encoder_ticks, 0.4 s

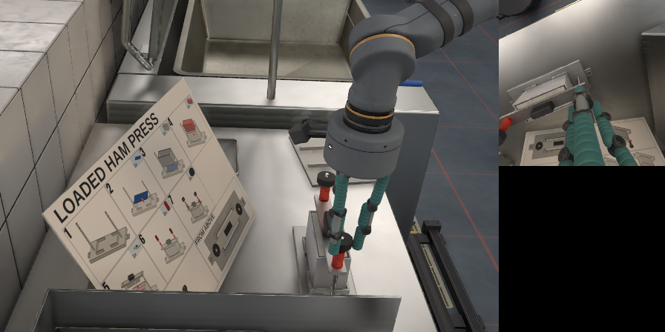R joints -26 5 39 76 -21 74 161, 615 225 149, 3 1 -100, -34 94 0, 31. Torso joints 796. Base. Camera 801 899 706, -5 -84 -54, -100 3 5
1751,2109,2495,2917,1813,2887,3875,31,796,0,0,2048

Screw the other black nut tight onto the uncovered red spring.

1753,2107,2493,2920,1813,2885,3865,27,796,0,0,2048
